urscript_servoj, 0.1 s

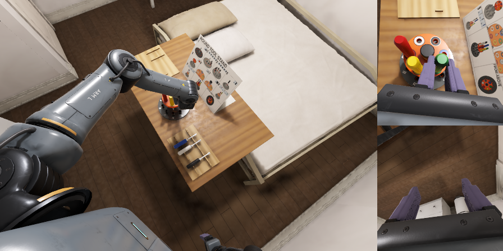R joints 43 49 -120 123 -36 -44 -1, 63 -173 171, -20 15 -97, -60 -80 0, 80. L joints 72 27 -123 66 -54 -42 13, 571 388 206, 38 56 -73, 83 -56 0, 23. Torso joints 747. Base. Camera 204 34 1014, 29 22 -93, 61 -79 0
servoj([0.7543, 0.8604, -2.0999, 2.1489, -0.6353, -0.7594, -0.0214]) # right
rq_move(38) # right
servoj([1.2511, 0.4794, -2.1541, 1.1564, -0.9456, -0.7334, 0.2280]) # left
rq_move(194) # left
set_torso([0.747])
set_base([0.000, 0.000, 0.0000])

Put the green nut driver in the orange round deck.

servoj([0.7547, 0.8614, -2.1000, 2.1492, -0.6346, -0.7590, -0.0224]) # right
servoj([1.2258, 0.4619, -2.1603, 1.1160, -0.9130, -0.7260, 0.2104]) # left
rq_move(255) # left
